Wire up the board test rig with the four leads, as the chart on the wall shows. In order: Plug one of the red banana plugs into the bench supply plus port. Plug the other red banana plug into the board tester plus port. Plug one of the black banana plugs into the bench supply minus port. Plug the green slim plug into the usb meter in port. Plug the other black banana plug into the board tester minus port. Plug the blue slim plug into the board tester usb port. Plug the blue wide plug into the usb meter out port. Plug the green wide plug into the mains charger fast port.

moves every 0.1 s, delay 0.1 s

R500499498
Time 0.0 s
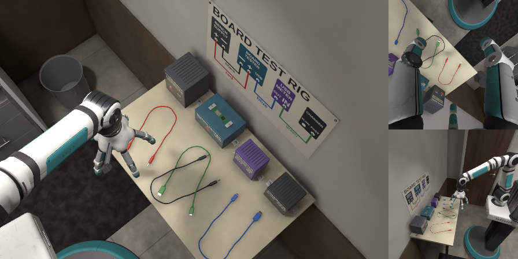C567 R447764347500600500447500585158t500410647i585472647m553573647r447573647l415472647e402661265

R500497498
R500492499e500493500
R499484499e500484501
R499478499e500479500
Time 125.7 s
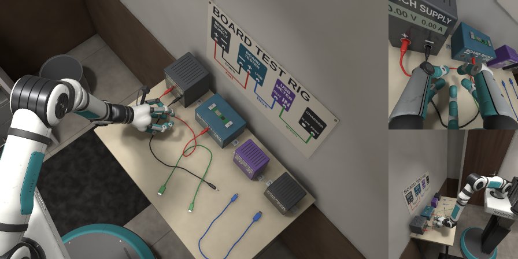C567 R475823396579559516501525403037t500473647i525492646m516521647r485521647l475492647e416693349

R512501475500529503500
R512501475500529503500
R513501476500528503500
R513501476500528503500
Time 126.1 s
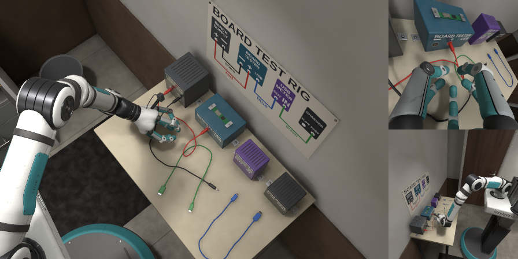C567 R481823382574563478454525415037t500473647i525492646m515521647r485521647l475492647e421696348

R513501475501529503500
R514501475501529502500
R514501475501528502500
R514501474502528502500
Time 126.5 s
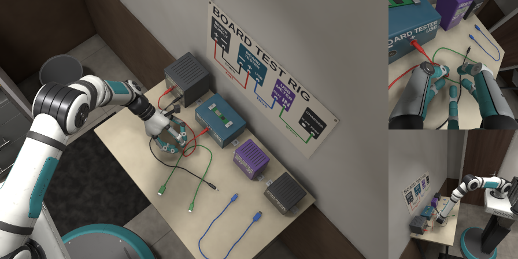C567 R486823370556566451422523442037t500473647i525492646m515521647r485521647l475492647e430700346

R514500474502528502500
R514501474502528502500
R514502473502528501500
R515503472503528501500
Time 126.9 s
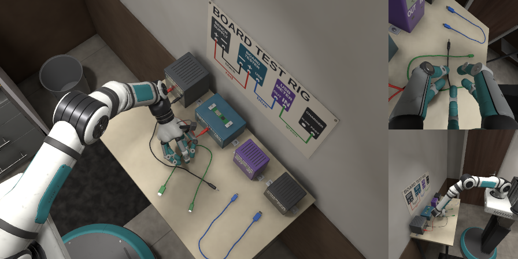C567 R490823359533569436406522476037t500473647i525492646m515521647r485521647l475492647e438703342

R514506471503528501500
R513509469503528501500
R513511467502528500500
R513511468502527500500
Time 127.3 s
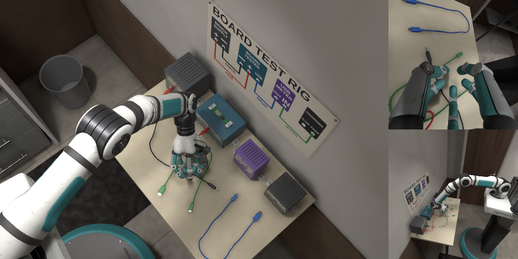C567 R496826344499573432405521523037t500473647i525492646m515521647r485521647l475492647e454707332

R509510474502522500500
R506507481502516499500
R504504489501510499500
R503502494500506500500
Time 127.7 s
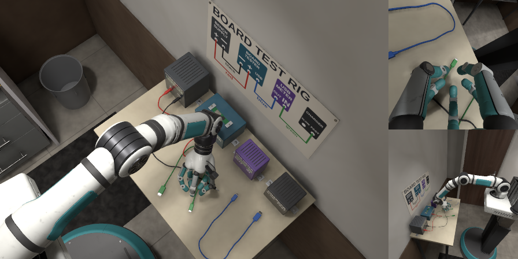C567 R499830333480575437417521551037t500473647i525492646m515521647r485521647l475492647e461709325

R501502497500503500500
hold
hold
R500500501500500500500
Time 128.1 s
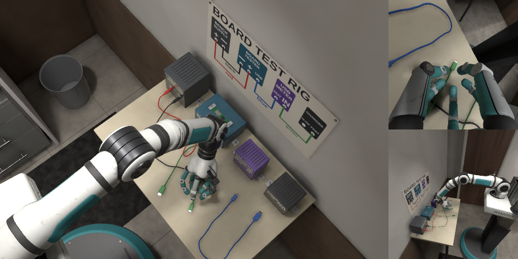C567 R500830332477575438419520555037t500473647i525492646m515521647r485521647l475492647e462710325

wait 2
R497503493502500499500
R494505484504500498500
R492507478505500498500
R491509478505500498500
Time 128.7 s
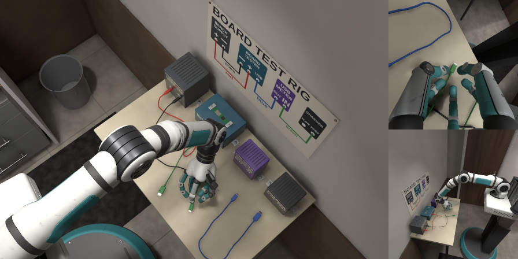C567 R498832327479578441419520556037t500473647i525492646m515521647r485521647l475492647e463703322

R493511484503500499500
R496511491
R498509496
R499506499500500500500t500502500i499500500m499499500r501498500l502501500
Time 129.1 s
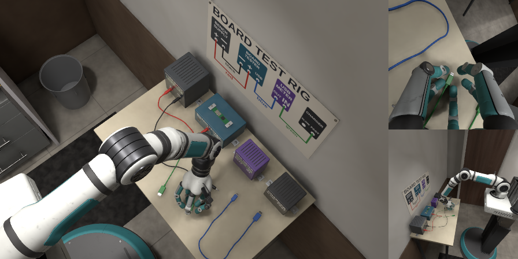C567 R496836321480581445419518556037t500473647i525492646m515521647r485521647l475492647e464702321

R500504501t500505500i495501500m497496500r503495500l506502500
R500504501t500508500i492502500m495493500r504493500l508503500
R500504501t500510500i490503500m494491500r505492500l509504500
R499504501t500500499i499501499m499499499r500498499l501502499
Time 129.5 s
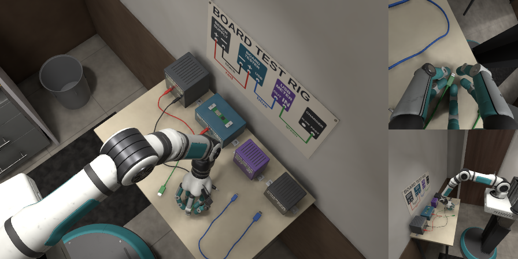C567 R496837321480581445420518556027t500478647i521493647m513518647r489518647l481492647e464703321

Rt500500498i497501497m498497497r500495497l504504497
R499502500t500501497i497501496m498497496r500495496l504505495
hold
hold
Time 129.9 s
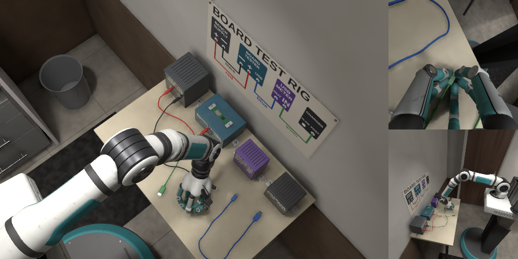C567 R496838320480581445419518556018t500482644i515495644m509512644r493516645l486492645e464703321

Rl503504498
hold
hold
hold
